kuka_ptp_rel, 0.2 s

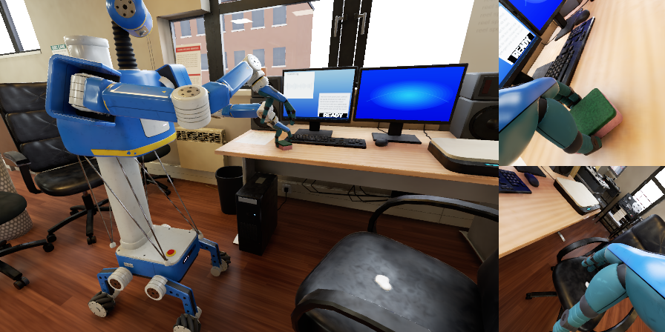R joints 81 16 -52 85 42 -99 70, 602 109 953, 0 0 -100, 100 0 0, 96, tips 15 -12 123, 21 106 124, 4 106 125. L joints 20 63 -20 97 34 -75 62, 585 460 752, 0 0 -100, -79 -61 1, 56, tips 15 -13 125, 21 -83 126, 4 -84 125. Torso joints 492. Base. Camera 735 -774 1125, -26 89 -38, 96 26 -4

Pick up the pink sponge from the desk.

R: PTP_REL {A1 -0.01, A2 0.03, A3 0.01, A4 0.08, A5 0.00, A6 -0.03, A7 0.02}
L: PTP_REL {A1 0.51, A2 1.34, A3 1.29, A4 2.29, A5 1.58, A6 -2.61, A7 0.06}
L: GRIP(23.5)
L: SET_thumb({thumb_x 0.4, thumb_y -1.7, thumb_z -0.8})
L: SET_index({index_x -0.8, index_y 3.2, index_z -1.0})
L: SET_middle({middle_x -0.1, middle_y 4.5, middle_z -1.0})
